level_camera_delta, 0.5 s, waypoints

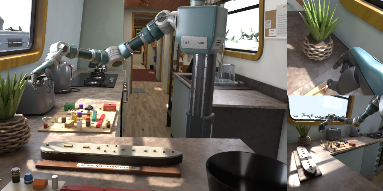R -428 238 1111, 21 92 -32, -80 -2 -60, 16, tips 15 25 124, 15 69 125, 6 44 74, -10 40 66, -21 39 60. Base. Camera 419, 1 21 98, 100 -4 0

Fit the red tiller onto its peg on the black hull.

R502619501500500501500t500500500i499500501m500500500l500500500 B500500500
